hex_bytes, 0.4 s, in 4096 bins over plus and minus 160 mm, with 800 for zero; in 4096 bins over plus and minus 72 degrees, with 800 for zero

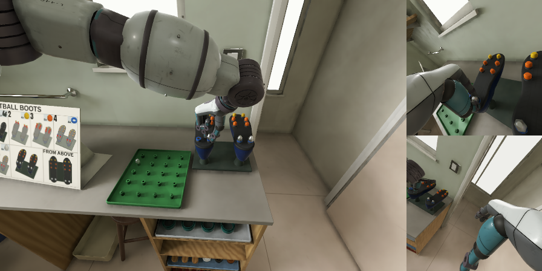R 449 45 202, 0 100 0, 5 0 100, 119, tips 21 -14 152, 30 130 154, 6 130 155. L 20 338 464, -2 100 1, 74 2 -67, 2, tips 21 -41 153, 25 -72 155, 9 -55 79. Base. Head 3 36. Camera 513, 0 59 81, 100 0 0

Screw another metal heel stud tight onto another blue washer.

8008008008008008000008008008008008008008008008008227EB8027FA814D4FFFF800800800800800800800800800800800800800800
